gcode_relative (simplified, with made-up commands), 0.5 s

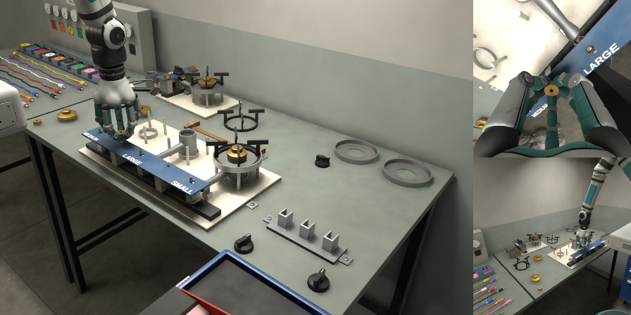R 433 37 99, 0 0 -100, -97 23 0, 20, tips 0 -18 146, 15 -5 146, 11 14 147, -11 15 147, -18 -6 147. Base. Camera -88 -809 589, 65 56 -51, 66 -75 0

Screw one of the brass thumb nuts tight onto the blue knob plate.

G91 G1 X1.1 Y0.0 Z-10.2 A0.0 B0.0 C0.0 S5.1
M100 (middle) 0.1 -1.3 -0.6
M100 (ring) 0.1 -1.4 -1.3
M100 (little) 1.0 0.6 -0.9
